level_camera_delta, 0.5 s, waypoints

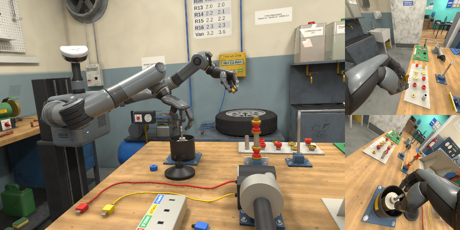R 21 228 1000, 0 100 1, 89 1 -46, 40, tips 17 19 124, 26 75 124, 6 75 125, -13 40 66. L 276 108 1165, 18 82 -54, -95 0 -31, 8, tips 17 -32 124, 25 -59 125, 6 -55 124, -14 -43 56. Base. Camera 374, -1 18 98, 100 7 0

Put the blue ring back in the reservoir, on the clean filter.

R436459448500507500501t500500500i500500500m500500500r500500499 L500500500500500500492t502488497i499510496m500502499r500500501 B500500500
